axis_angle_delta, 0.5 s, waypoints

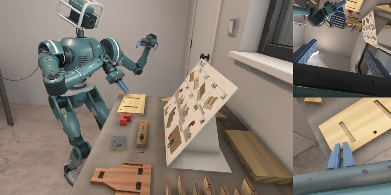R 438 -4 888, 66 20 -72, 28 -96 -1, 7. L 311 309 1089, 44 -87 -22, 89 46 -6, 110. Base. Camera 1131 -699 1240, -57 73 -37, 77 63 5

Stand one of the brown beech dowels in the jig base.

right position: 0.0 0.0 -0.9; rotation: -0.51 0.86 -0.01 0.7; gripper: 0.0
left position: 0.0 0.0 0.0
base: 0.0 0.0 0.0
